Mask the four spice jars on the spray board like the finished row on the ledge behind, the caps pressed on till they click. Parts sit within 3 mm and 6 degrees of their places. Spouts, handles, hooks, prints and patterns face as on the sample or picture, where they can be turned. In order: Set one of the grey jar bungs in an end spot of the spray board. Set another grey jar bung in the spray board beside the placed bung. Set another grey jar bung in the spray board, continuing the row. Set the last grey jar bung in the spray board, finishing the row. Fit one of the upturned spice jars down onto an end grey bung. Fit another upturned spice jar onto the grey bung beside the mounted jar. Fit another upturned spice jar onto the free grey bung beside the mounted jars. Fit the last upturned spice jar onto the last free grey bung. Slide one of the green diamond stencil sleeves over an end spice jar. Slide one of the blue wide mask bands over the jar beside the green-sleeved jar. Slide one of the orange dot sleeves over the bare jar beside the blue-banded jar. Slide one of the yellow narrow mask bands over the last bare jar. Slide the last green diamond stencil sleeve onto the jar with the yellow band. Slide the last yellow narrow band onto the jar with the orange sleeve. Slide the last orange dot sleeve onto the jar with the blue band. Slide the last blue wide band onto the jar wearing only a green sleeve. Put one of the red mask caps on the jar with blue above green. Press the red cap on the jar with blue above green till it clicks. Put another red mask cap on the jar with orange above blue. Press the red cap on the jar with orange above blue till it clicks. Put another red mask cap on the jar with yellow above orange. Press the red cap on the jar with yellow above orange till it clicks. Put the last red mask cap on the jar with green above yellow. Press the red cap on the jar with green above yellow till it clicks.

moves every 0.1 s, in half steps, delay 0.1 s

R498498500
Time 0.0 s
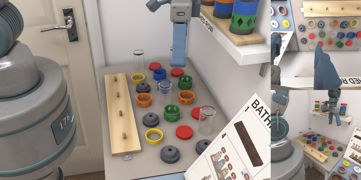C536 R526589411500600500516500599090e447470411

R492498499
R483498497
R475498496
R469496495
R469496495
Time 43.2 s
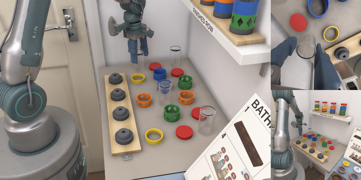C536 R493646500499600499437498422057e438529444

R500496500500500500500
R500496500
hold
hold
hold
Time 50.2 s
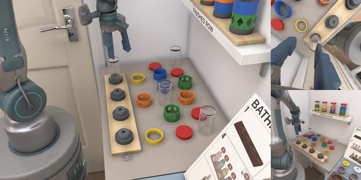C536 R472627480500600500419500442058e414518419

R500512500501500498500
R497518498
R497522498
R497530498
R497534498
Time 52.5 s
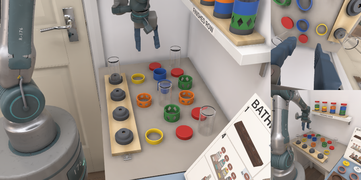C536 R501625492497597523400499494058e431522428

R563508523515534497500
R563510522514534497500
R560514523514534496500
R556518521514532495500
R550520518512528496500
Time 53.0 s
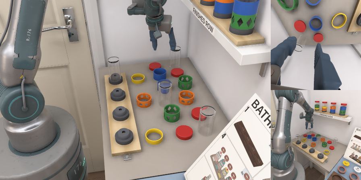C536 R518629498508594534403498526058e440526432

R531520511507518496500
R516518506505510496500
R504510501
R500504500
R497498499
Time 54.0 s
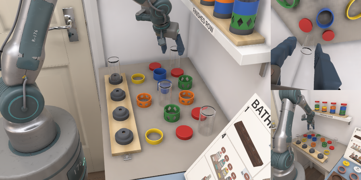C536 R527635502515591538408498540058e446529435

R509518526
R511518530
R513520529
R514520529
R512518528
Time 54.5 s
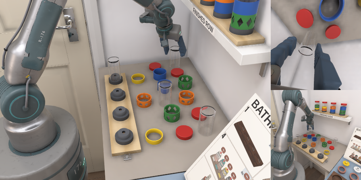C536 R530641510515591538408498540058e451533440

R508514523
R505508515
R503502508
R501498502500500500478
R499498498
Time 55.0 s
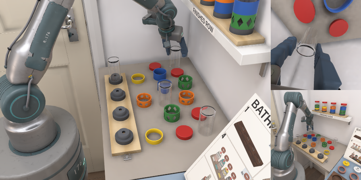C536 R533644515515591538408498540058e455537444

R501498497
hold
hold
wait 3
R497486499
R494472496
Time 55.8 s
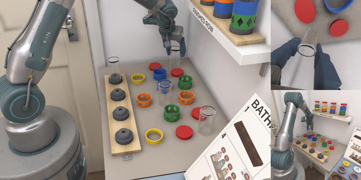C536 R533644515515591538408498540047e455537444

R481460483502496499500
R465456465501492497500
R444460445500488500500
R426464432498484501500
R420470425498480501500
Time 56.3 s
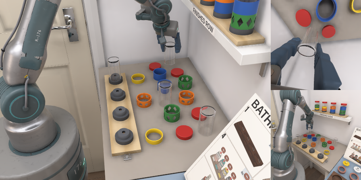C536 R526636508514591539406499535047e447531438

R417474422498480501500
R417480420499480502500
R417482420498480502500
R416482420498480502500
R417482420498480500500
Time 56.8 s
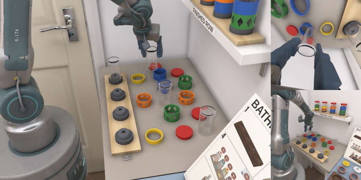C536 R503629486506591541401499516047e429521423

R416484420500480500500
R416488420498480502500
R418490420498480502500
R420494422498480502500
R429500431498482500500
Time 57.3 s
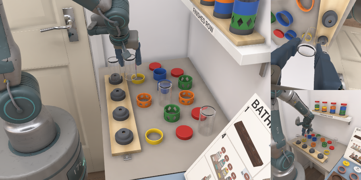C536 R481627465499591542400499499047e409517412

R442506443498486500500
R463510462498490502500
R478512477
R489510490
R496504497
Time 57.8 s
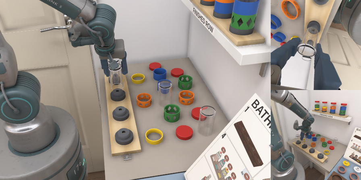C536 R470629454495591541401499490047e397518408

hold
hold
hold
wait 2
R498508498
R498516498500498498500
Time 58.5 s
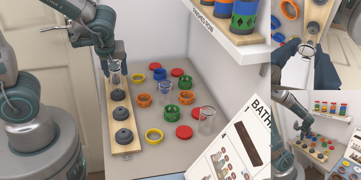C536 R470630454495591541401499490047e398518408

R498520500
R498518500
R498520500
R498522502500502502500
R496524501499500504500
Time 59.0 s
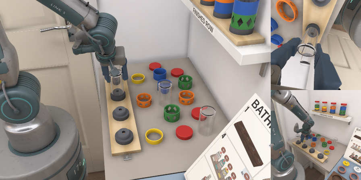C536 R470635454495591541401499489047e402517409

R495528503499500506500
R495524503499500506500
R495526503
R496526501499500510500
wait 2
R496512499499500506500
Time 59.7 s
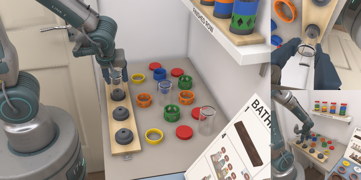C536 R470637454495591541401500489047e404517410

R496502497498500502510
R496500497
hold
R498496500
hold
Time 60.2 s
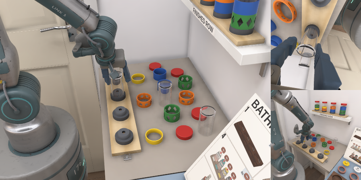C536 R470638454495591540401500489057e403517410

hold
hold
R496496499
R494494499
R494486499
R496474499
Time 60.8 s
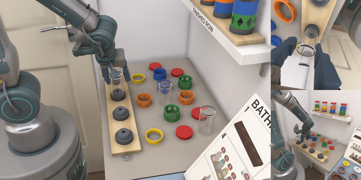C536 R470637454495592540401499489057e403517410

R498454500
R500440498498500500500
R507448497488500498500
R513468496476500496500
R519488497468500497500
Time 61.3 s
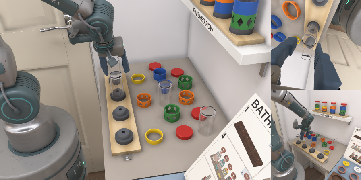C536 R470626453495593537401499489057e395518407

R521500495466500497500
R522508495466500494500
R520510495469500493500
R514510497476500495500
R508512499486500498500
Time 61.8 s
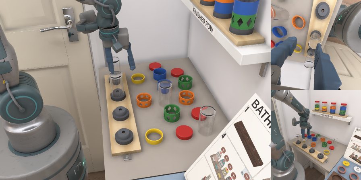C536 R476626452500600507401500489057e402517409

R502512498494500499500
R498512498
R496516498
R498524498
R498530500
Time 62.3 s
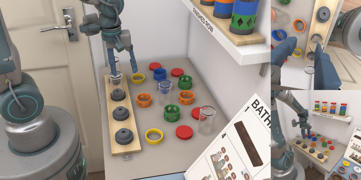C536 R477629452501600501401501489057e406517411

R498534500
hold
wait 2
R498514500
R498496498
R502486498
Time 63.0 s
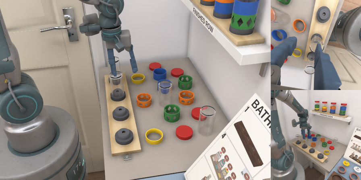C536 R477629452500600501401500489057e406517411

R508480495
R533480491
R558486484500500500500
R583496479
R595502476
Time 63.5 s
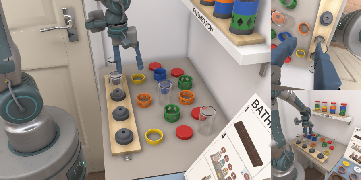C536 R482626451500600501401500489057e409517412

R596506475498500502500
R590510475
R574516478
R556518484500500498500
R534518491
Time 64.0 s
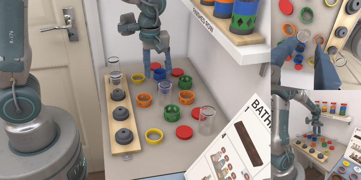C536 R508628444498600500401498489057e429520418

R516516495
R504508498
R500504498
R498500498
hold
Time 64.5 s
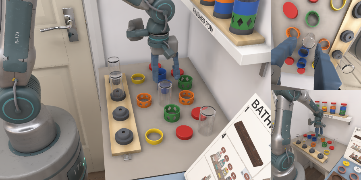C536 R513632443498600500401498489057e435522419

hold
R498508500
R498520500
R498530498
R498534498
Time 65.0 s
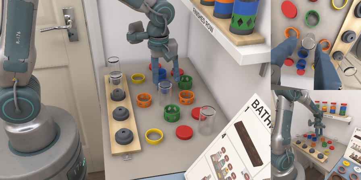C536 R514635443498600500401499490057e436522420

R498538498
R500538500
R500530500
R498520498
R498510498
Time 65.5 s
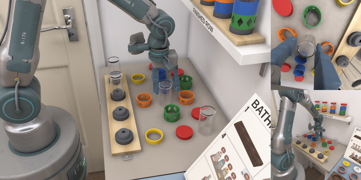C536 R514645443498600500401498490057e441524421

R498502498500500500479
R500500500
hold
R500498498
hold
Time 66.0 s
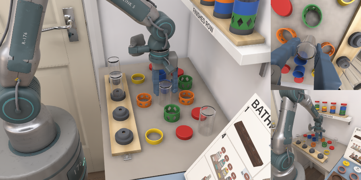C536 R514646443498600500401498490048e442525421

hold
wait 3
R498486500
R496474498
R480458490
R462448480
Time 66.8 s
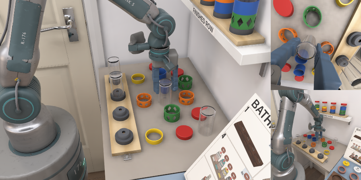C536 R514643443498600500401498490047e441524421

R438446471
R420454461
R409462456
R407468455
R408476457
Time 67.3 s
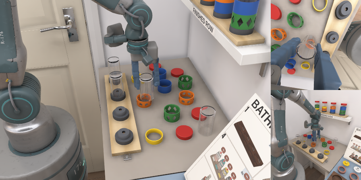C536 R495631434499600500401499489047e420518414

R410482458
R423492465
R441502472
R463510482
R480512491
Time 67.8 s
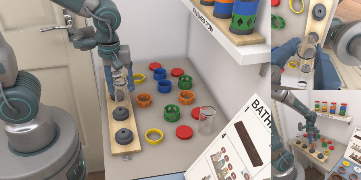C536 R475630425499600500401499490047e397518409

R492510496
hold
R498500500
hold
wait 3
R498504500
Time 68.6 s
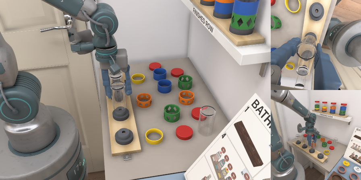C536 R474632424498600500401498490047e396518408

R498512500
R498516500
R498516500
R498516500
R498516500
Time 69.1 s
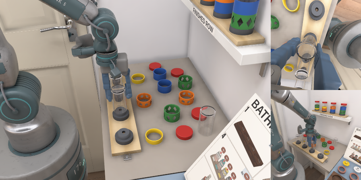C536 R474635424498600500401498490047e398518409

R496518500500500502500
R496522498500500504500
R496526498500500506500
R496526498
R496526498498502506500
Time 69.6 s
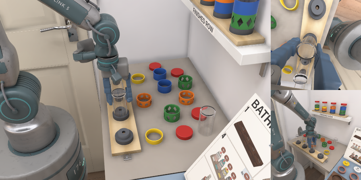C536 R474639424498600500401498489048e402517410

R496526498500502510500
R494526498
hold
R494526498
hold
R494524498
R496512498498500506500
R496502498498500502510
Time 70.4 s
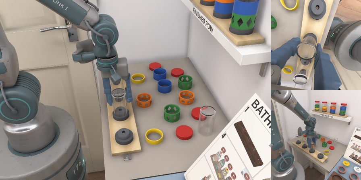C536 R474640424499600501401499489047e402517410

R496498498
hold
hold
R498498500500500500500
hold
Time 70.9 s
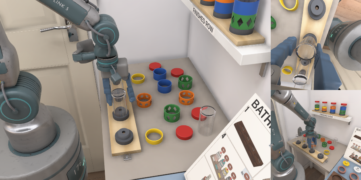C536 R474640424498600500401498489058e402517410

hold
R496496500
R494492500
R494484500
R496472500
